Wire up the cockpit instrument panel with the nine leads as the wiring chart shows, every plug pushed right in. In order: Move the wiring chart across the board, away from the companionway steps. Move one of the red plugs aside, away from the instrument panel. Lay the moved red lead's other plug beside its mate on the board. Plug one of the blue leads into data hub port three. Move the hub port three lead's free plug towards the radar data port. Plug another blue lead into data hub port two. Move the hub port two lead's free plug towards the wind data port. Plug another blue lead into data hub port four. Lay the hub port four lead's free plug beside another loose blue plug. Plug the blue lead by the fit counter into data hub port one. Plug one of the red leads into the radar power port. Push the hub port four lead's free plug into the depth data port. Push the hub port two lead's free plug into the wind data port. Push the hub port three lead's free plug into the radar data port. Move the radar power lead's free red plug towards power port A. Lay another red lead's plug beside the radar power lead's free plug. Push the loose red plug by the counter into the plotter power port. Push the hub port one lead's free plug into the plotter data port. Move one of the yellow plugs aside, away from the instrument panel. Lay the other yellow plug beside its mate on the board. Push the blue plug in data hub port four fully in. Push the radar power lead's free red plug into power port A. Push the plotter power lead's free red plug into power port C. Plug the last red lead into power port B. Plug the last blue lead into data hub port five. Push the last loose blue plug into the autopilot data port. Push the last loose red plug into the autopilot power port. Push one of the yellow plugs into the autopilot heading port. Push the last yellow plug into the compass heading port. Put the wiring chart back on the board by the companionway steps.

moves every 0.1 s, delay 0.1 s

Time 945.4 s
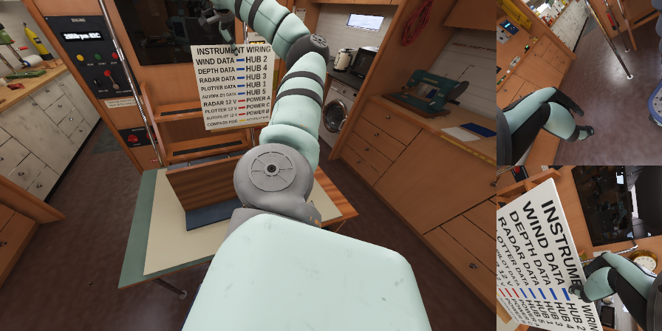C545 R489533424540591514465501594000t513533604i517543605m502544604e532523356 L440719160500600500588500452013t513479605i513443605m505463562e493613131 E428545

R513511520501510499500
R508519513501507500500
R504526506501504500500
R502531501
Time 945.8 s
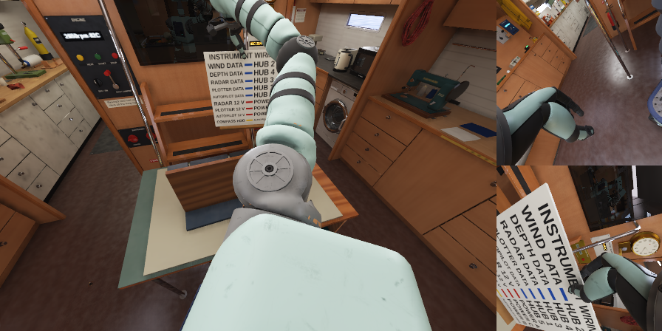C545 R497539435542591506483501599000t514533604i517543605m502543604e528525357 L440719160500600500588500452013t513479605i513443605m505463562e494613131 E428545

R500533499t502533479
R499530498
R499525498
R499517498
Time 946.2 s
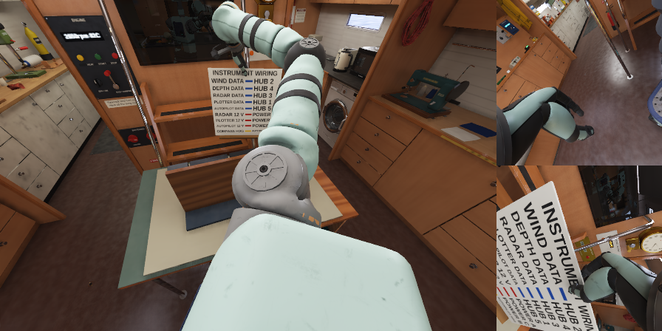C545 R498555436542590506485500599000t513533604i517543605m502543604e532525356 L440719160500600500588500452013t513479605i513443605m505463562e493613131 E428545

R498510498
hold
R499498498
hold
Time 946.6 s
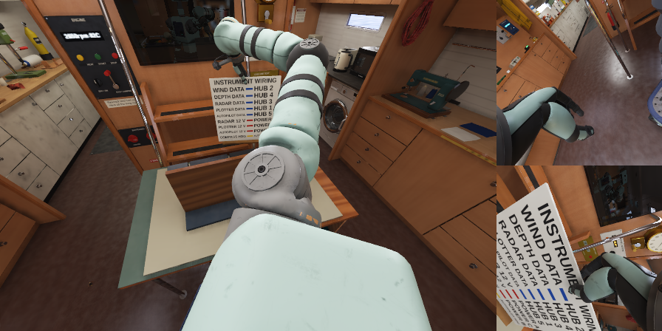C545 R498561436542591506485500599000t513533604i517543605m502543604e533526356 L440719160500600500588500452013t513479605i513443605m505463562e493613131 E428545

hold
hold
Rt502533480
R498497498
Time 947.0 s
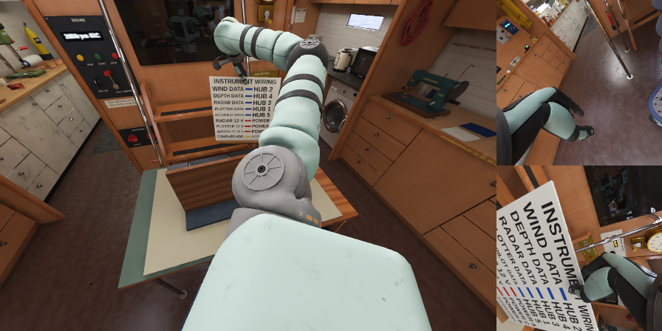C545 R498561436542591506484500599000t513533604i517543605m502544604e533525356 L440719160500600500588500452013t513479605i513443605m505463562e493613131 E428545

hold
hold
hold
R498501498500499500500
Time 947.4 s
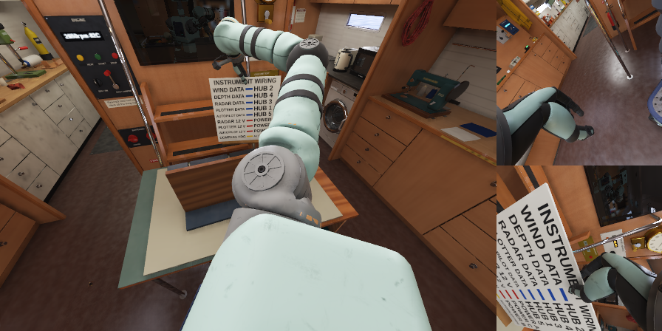C545 R497561436542591506484500599000t513533604i517543605m502543604e533526356 L440719160500600500588500452013t513479605i513443605m505463562e493613131 E428545

R498506498500497500500
R499514498500495500500
R500520498500493500500t501533480i498473483
R500526499500492500500
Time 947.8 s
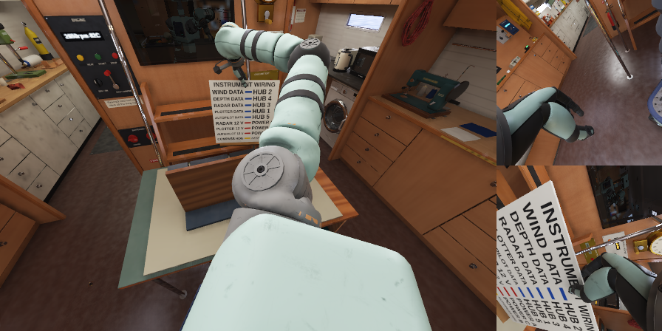C545 R497565436541591508480500598000t513533604i517543605m502544604e535525355 L440719160500600500588500452013t513479605i513443605m505463562e494613131 E428545

R499530499500492500500
R499530498500492500500
R499529498500493501500
R499527499501496501500
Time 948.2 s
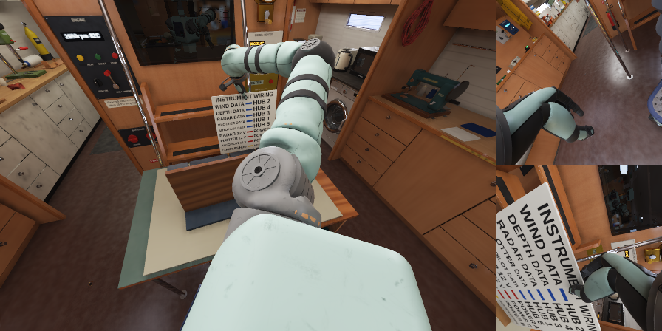C545 R497579436541590513468501595000t513533604i517543605m502544604e536526355 L440719160500600500588500452013t513479605i513443605m505463562e493613131 E428545

R499525499501498500500
R498524499500499500500
R498524499
R499523499
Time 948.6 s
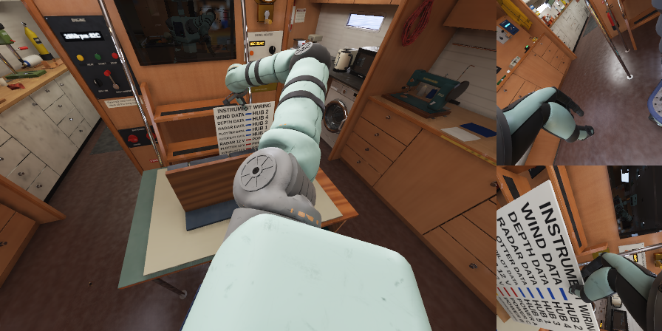C545 R497591436540590515464500593000t513533604i517543605m502544604e535527356 L440719160500600500588500452013t513479605i513443605m505463562e493613131 E428545

R499522498
R499519498
R499518499
R499516499
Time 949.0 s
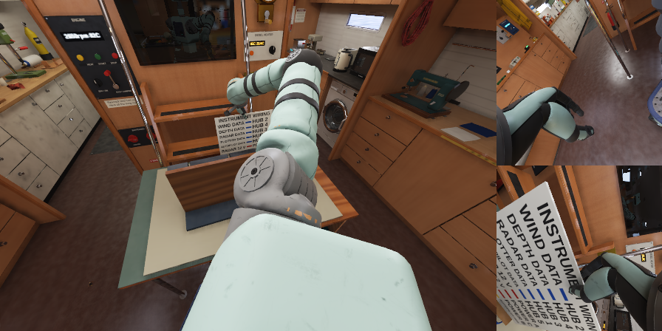C545 R497603436540591515464500593000t513533604i517543605m502544604e532530358 L440719160500600500588500452013t513479605i513443605m505463562e493613131 E428545

R499515499t500533480m503488493
R498512501
R498510503
R497507506
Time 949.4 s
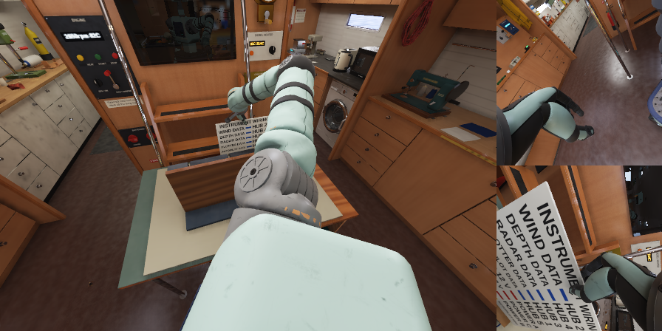C545 R497611437540591515464500593000t512533604i517543605m502544604e529533360 L440719160500600500588500452013t513479605i513443605m505463562e493613131 E428545

R496505508
R495505509
R495505511
R496505511
